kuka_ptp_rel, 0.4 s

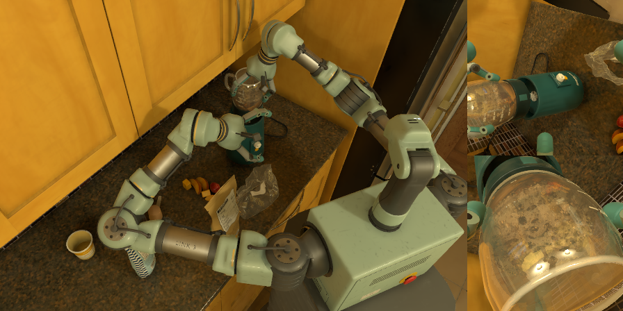R joints 91 -1 -51 58 110 -129 56, 644 39 1236, 26 22 -94, 72 61 34, 104, tips 0 -61 147, 52 31 147, -52 28 146. L joints 88 60 -57 126 -91 78 -149, 419 129 1283, 23 -73 -64, -90 9 -43, 126, tips 0 71 147, 62 -36 146, -61 -36 147. Torso joints 471. Base. Camera -235 461 2105, 57 -24 -78, -38 -93 1

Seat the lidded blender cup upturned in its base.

R: GRIP(89.0)
L: GRIP(126.4)
